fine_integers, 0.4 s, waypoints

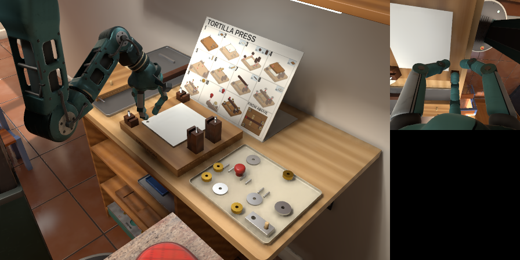R 340 80 124, -3 1 -100, -95 30 3, 24, tips 0 -20 153, 18 10 152, -18 10 153. Base. Camera -37 -720 723, 45 65 -61, 82 -57 -1
33991,8023,12353,18398,-25185,-380,2420,0,-2039,15266,1775,1025,15219,-1759,1015,15259,0,0,0

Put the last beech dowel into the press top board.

34972,-6626,12365,12028,-28831,-186,2490,0,-2047,15264,1760,1070,15215,-1806,1038,15235,-8,0,3
